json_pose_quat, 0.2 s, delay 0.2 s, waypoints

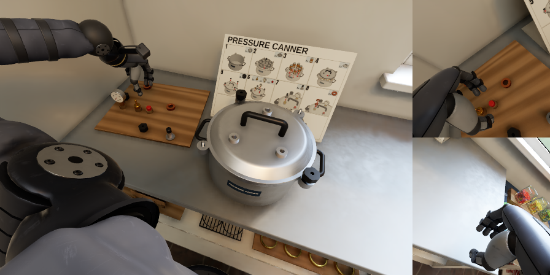R 482 -300 98, 0 0 -100, 96 27 0, 34, tips 16 22 124, 21 71 125, 4 72 125, -13 72 121, -28 74 109. L 384 564 171, 0 -1 -100, -89 -45 1, 43, tips 15 -18 124, 24 -76 125, 6 -76 125, -10 -40 66, -22 -39 60. Base. Head 41 50. Camera 108 51 559, 49 43 -76, 66 -75 0
{"right": {"position": [0.482, -0.300, 0.098], "rotation": [0.001, 0.605, 0.796, -0.001], "gripper": 0.034, "thumb": [0.016, 0.022, 0.124], "index": [0.021, 0.071, 0.125], "middle": [0.004, 0.072, 0.125], "ring": [-0.013, 0.072, 0.121], "little": [-0.028, 0.074, 0.109]}, "left": {"position": [0.384, 0.564, 0.171], "rotation": [0.004, 0.851, -0.525, 0.001], "gripper": 0.043, "thumb": [0.015, -0.018, 0.124], "index": [0.024, -0.076, 0.125], "middle": [0.006, -0.076, 0.125], "ring": [-0.010, -0.040, 0.066], "little": [-0.022, -0.039, 0.060]}, "base": [0.000, 0.000, 0.000], "head": [0.719, 0.869]}

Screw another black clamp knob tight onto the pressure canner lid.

{"right": {"position": [0.482, -0.300, 0.097], "rotation": [0.001, 0.607, 0.795, 0.001], "thumb": [0.015, 0.022, 0.124], "index": [0.022, 0.072, 0.125]}, "left": {"position": [0.388, 0.629, 0.161], "rotation": [0.003, 0.916, -0.402, 0.000], "ring": [-0.010, -0.041, 0.066], "little": [-0.021, -0.039, 0.059]}, "base": [0.000, 0.000, 0.001]}
